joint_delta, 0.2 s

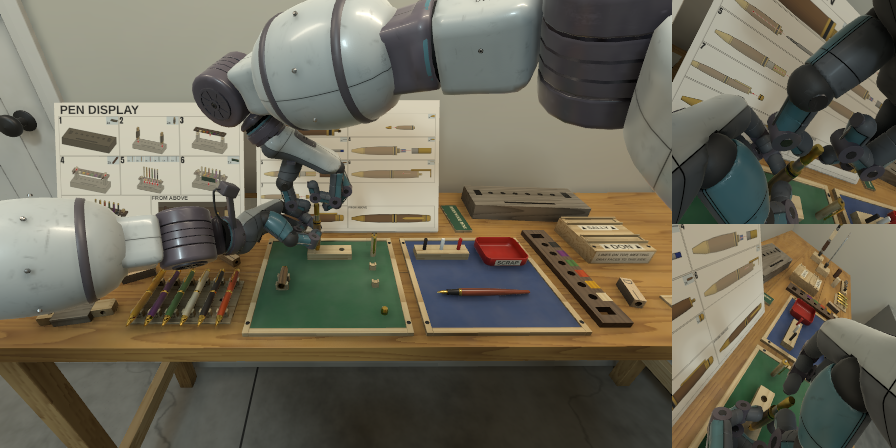R joints 147 5 -112 75 98 -110 150, 803 39 109, 0 -1 -100, 4 -100 1, 9, tips 24 37 133, 27 78 135, 9 54 85. L joints 123 53 -101 110 35 -16 132, 809 33 55, 8 -91 -40, -99 -13 10, 0, tips 24 -43 133, 27 -71 136, 9 -56 79. Torso joints 275. Base. Head 0 32. Camera 269 0 419, 84 0 -53, 0 -100 0

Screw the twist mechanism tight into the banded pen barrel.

R504508501521480514469499t500500501i500500500m500500507 L502500498501503499500499t505482492i505520486m500500501 B500500500 E500500
